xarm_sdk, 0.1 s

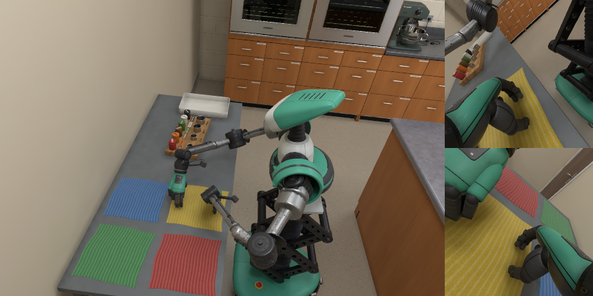R 529 101 15, -1 2 -100, 5 100 2, 42, tips 15 18 124, 24 75 125, 7 75 125, -10 40 66, -21 39 60. L 362 117 16, 0 -2 -100, 5 100 -2, 42, tips 15 -18 124, 24 -76 125, 6 -75 125, -10 -40 66, -22 -39 60. Base. Camera 312 1149 1190, 3 -78 -62, -99 -10 7
right.set_servo_cartesian([529.1, 101.5, 15.5, 179.0, -0.5, 177.0])
right.set_gripper_position(370)
right.move_thumb(14.9, 18.3, 124.3)
right.move_index(23.5, 74.9, 125.2)
right.move_middle(6.6, 75.4, 125.2)
right.move_ring(-9.8, 40.5, 66.3)
right.move_little(-20.8, 38.7, 59.8)
left.set_servo_cartesian([362.2, 117.0, 15.5, -179.1, -0.2, 177.1])
left.set_gripper_position(372)
left.move_thumb(15.2, -18.4, 124.4)
left.move_index(23.7, -75.6, 125.2)
left.move_middle(6.4, -75.2, 125.2)
left.move_ring(-10.0, -40.2, 66.2)
left.move_little(-21.5, -38.8, 60.0)
base.move(0.0, 0.0, 0.0)

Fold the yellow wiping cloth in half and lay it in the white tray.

right.set_servo_cartesian([529.3, 101.7, 13.3, 179.0, -0.6, 176.9])
right.set_gripper_position(374)
right.move_thumb(15.2, 17.8, 124.4)
right.move_index(23.5, 75.0, 125.1)
right.move_middle(6.5, 75.5, 125.3)
right.move_ring(-9.9, 40.5, 66.5)
right.move_little(-21.3, 38.6, 59.7)
left.set_servo_cartesian([362.4, 117.2, 13.9, -179.1, -0.2, 177.1])
left.set_gripper_position(374)
left.move_thumb(15.3, -17.8, 124.5)
left.move_index(24.0, -75.8, 125.2)
left.move_middle(6.6, -75.3, 125.3)
left.move_ring(-10.1, -40.3, 65.7)
left.move_little(-21.4, -39.0, 59.5)
base.move(0.0, 0.1, 0.0)
